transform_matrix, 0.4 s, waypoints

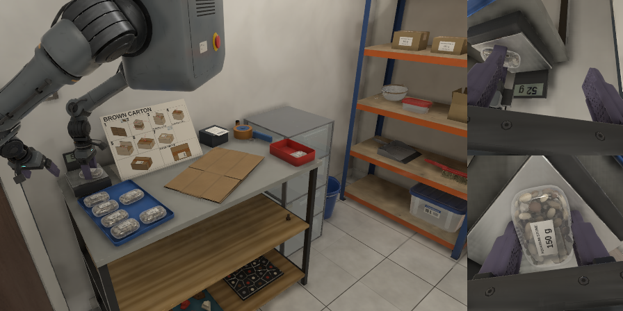R 552 -186 59, 0 0 -100, -28 96 0, 55. L 587 10 163, 18 -55 -82, 95 31 0, 94. Base. Camera -379 809 714, 25 -86 -44, -96 -26 -3
right matrix: -0.959 -0.284 0.002 0.552 -0.284 0.959 0.003 -0.186 -0.003 0.002 -1.000 0.059; gripper: 0.055
left matrix: -0.253 0.951 0.177 0.587 0.778 0.309 -0.547 0.010 -0.575 0.000 -0.818 0.163; gripper: 0.094
base: 0.000 0.000 0.000

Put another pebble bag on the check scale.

right matrix: -0.959 -0.285 0.002 0.552 -0.285 0.959 0.003 -0.186 -0.003 0.002 -1.000 0.059; gripper: 0.073
